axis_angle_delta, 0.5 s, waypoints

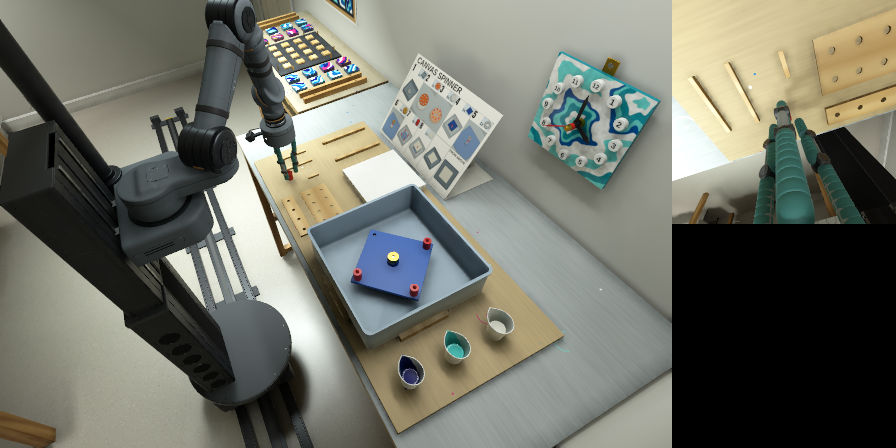R 425 192 876, 0 0 -100, 41 -91 0, 35. Base. Camera 228 -768 1737, 21 60 -77, 90 -43 -9

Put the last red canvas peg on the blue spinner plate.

position: -0.1 -0.1 -1.4; rotation: 0.79 -0.61 -0.08 0.2
base: 0.0 0.0 0.0
